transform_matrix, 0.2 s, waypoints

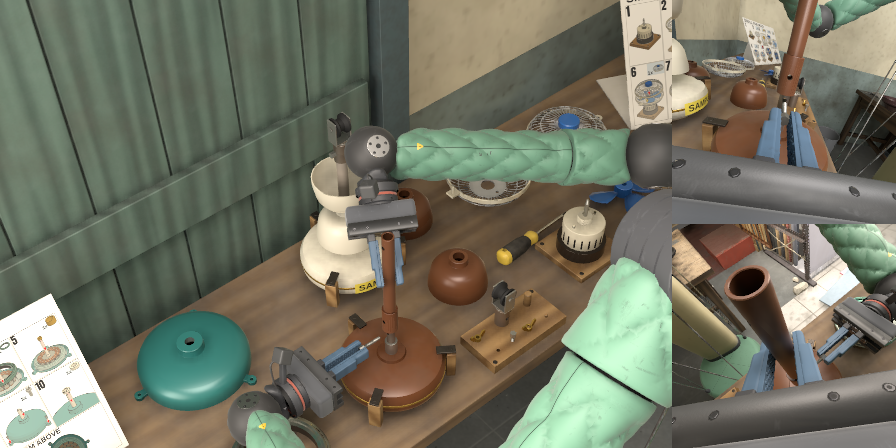R 501 401 264, -77 28 -58, 34 94 0, 20. L 493 468 126, 18 -98 0, -98 -18 0, 9. Camera -432 891 1440, 65 -28 -70, -45 -89 -6
right matrix: -0.544 0.339 -0.768 0.501 0.195 0.941 0.277 0.401 0.816 0.001 -0.578 0.264; gripper: 0.020
left matrix: 0.002 -0.983 0.184 0.493 0.001 -0.184 -0.983 0.468 1.000 0.002 0.001 0.126; gripper: 0.009

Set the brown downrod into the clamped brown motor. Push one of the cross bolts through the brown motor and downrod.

right matrix: -0.540 0.354 -0.763 0.501 0.205 0.935 0.289 0.400 0.816 -0.001 -0.578 0.254; gripper: 0.000
left matrix: 0.004 -0.983 0.184 0.494 0.003 -0.184 -0.983 0.469 1.000 0.004 0.003 0.126; gripper: 0.000
